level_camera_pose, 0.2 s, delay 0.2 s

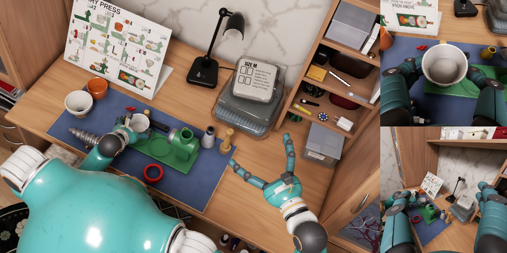R 251 927 528, -37 7 93, 90 -20 38, 126, tips 0 -75 146, 12 74 147, -12 74 147. L -79 1342 853, 30 63 72, 92 1 -38, 71, tips 0 46 146, 12 -43 147, -12 -41 147. Base. Camera 1442, 7 84 54, 100 -8 0
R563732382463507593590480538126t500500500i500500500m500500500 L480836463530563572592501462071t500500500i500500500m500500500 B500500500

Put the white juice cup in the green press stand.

L498841454555562556572500430056t500483498i500516498m500513499
